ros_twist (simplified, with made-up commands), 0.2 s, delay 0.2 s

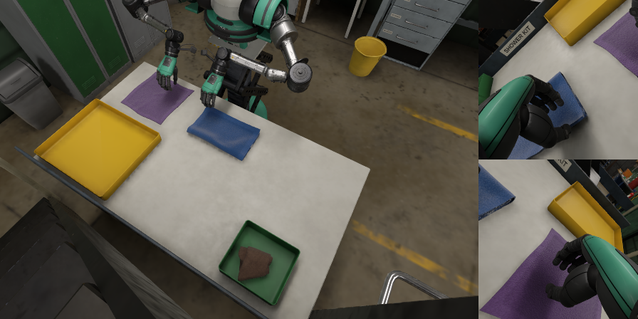R 409 -113 84, 7 0 -100, 99 14 7, 32, tips 15 23 124, 21 70 125, 4 70 125, -13 71 121, -27 73 109. L 393 93 85, 6 0 -100, -100 4 -6, 32, tips 15 -23 124, 21 -70 126, 4 -71 125, -13 -71 122, -28 -73 109. Base. Camera 1073 660 1044, -43 -25 -86, -52 85 1

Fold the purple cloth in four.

right_twist: {linear: {x: 0.000, y: 0.000, z: 0.000}, angular: {x: 0.00, y: 0.00, z: 0.00}}
right_gripper: {position: 0.032}
right_thumb: {thumb_x: 0.000, thumb_y: 0.000, thumb_z: 0.000}
right_index: {index_x: 0.000, index_y: 0.000, index_z: 0.000}
right_middle: {middle_x: 0.000, middle_y: 0.000, middle_z: 0.000}
right_ring: {ring_x: 0.000, ring_y: 0.000, ring_z: 0.000}
right_little: {little_x: 0.000, little_y: 0.000, little_z: 0.000}
left_twist: {linear: {x: 0.001, y: -0.002, z: 0.000}, angular: {x: 0.00, y: 0.00, z: 0.00}}
left_gripper: {position: 0.033}
left_thumb: {thumb_x: 0.000, thumb_y: 0.000, thumb_z: 0.000}
left_index: {index_x: 0.000, index_y: 0.000, index_z: 0.000}
left_middle: {middle_x: 0.000, middle_y: 0.000, middle_z: 0.000}
left_ring: {ring_x: 0.000, ring_y: 0.000, ring_z: 0.000}
left_little: {little_x: 0.000, little_y: 0.000, little_z: 0.000}
cmd_vel: {linear: {x: -0.074, y: -0.204}, angular: {z: 0.00}}
